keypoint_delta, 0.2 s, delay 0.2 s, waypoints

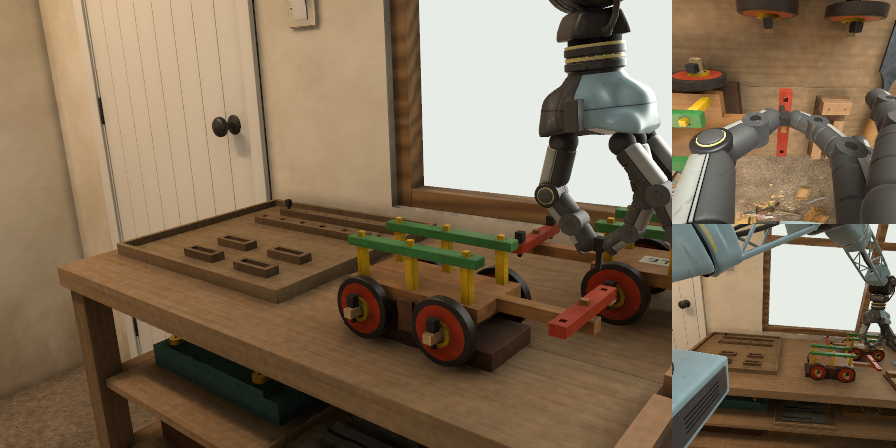R 278 208 660, 5 100 -6, 73 -7 -68, 6, tips 0 -15 175, 30 95 176, 0 14 177, -30 94 177. Camera 1181, -2 26 97, 100 6 0

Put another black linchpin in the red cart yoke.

R502512495505499496497500504t500518492i500500500m500474487r500501499
